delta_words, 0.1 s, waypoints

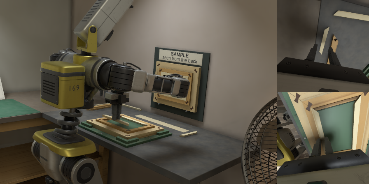R -78 401 1445, 0 100 0, 71 0 70, 14. L -196 405 1983, 1 100 0, 67 0 -74, 37. Base. Camera 1339, 1 19 98, 100 -7 0

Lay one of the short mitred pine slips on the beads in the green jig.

R right 0 close 14 L right 1 down 2 cw 1 B500500500
